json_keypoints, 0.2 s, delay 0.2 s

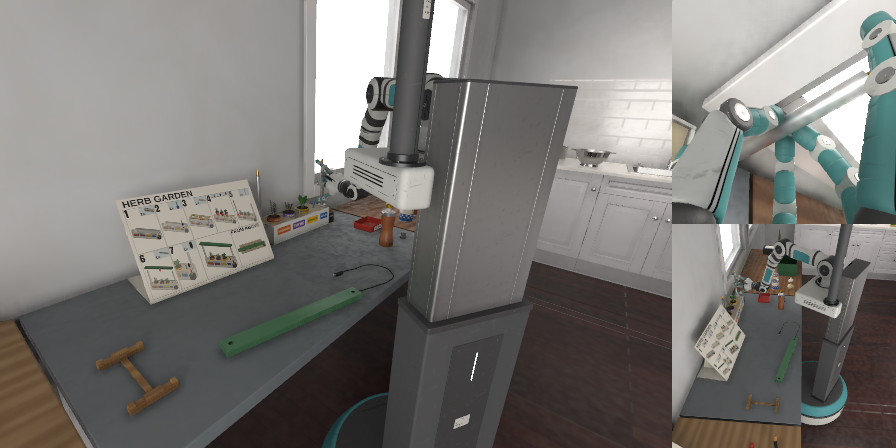R 831 37 196, 96 27 -3, 27 -96 1, 13, tips 0 -14 146, 89 -29 145, 9 13 146, -8 12 146, -89 -29 145. Base. Camera -609 538 547, 87 -35 -35, -36 -93 4
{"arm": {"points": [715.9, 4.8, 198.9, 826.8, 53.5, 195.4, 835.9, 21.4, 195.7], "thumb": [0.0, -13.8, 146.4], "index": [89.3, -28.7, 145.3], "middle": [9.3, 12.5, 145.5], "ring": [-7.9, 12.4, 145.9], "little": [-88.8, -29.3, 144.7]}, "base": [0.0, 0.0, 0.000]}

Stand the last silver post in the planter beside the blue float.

{"arm": {"points": [707.9, 2.0, 206.2, 818.2, 52.6, 202.5, 828.4, 16.5, 202.8], "thumb": [0.0, -16.7, 146.0], "index": [90.8, -29.2, 144.8], "middle": [11.3, 14.4, 145.8], "ring": [-10.0, 13.9, 146.2], "little": [-90.3, -29.8, 144.2]}}
